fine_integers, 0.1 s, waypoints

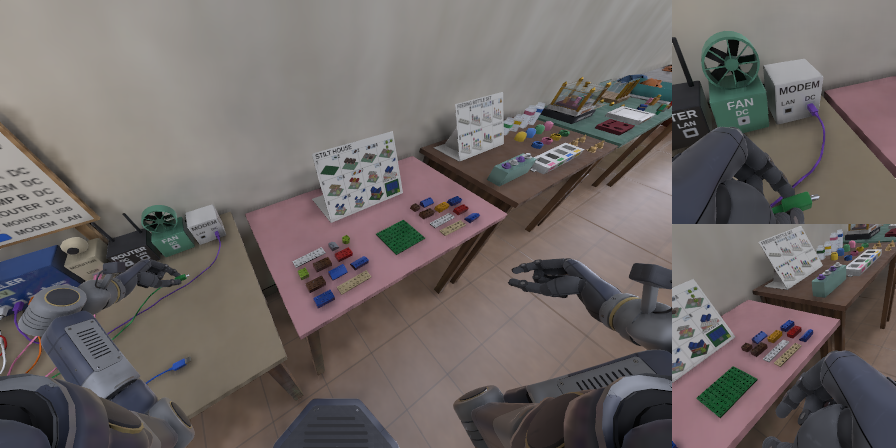R 359 -381 260, 45 56 -69, 78 -62 0, 9, tips 15 29 124, 15 64 126, 6 43 74, -10 40 66, -21 39 59. L 449 460 102, 27 -50 -82, -88 -48 0, 2, tips 16 -34 124, 16 -57 125, 7 -45 63, -10 -43 56, -22 -42 51. Base. Head 0 46. Camera 112 0 671, 70 0 -72, 0 -100 0
35910,-38130,25952,-23566,-11326,-10044,948,1528,2929,12444,1530,6417,12574,617,4335,7402,-967,3994,6610,-2117,3910,5923,44904,46036,10182,23504,-13976,7384,231,1559,-3369,12441,1592,-5713,12522,650,-4486,6327,-993,-4305,5615,-2216,-4163,5131,0,0,0,-6,7989

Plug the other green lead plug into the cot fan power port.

35889,-38185,25944,-23644,-11295,-10052,892,1563,2932,12439,1507,6381,12572,633,4332,7412,-969,4001,6611,-2096,3902,5925,46929,47973,10320,25981,-10569,8097,0,1668,-4213,12221,1690,-4931,12242,640,-4377,6443,-1014,-4243,5586,-2135,-4114,5107,3,-4,-6,66,7938
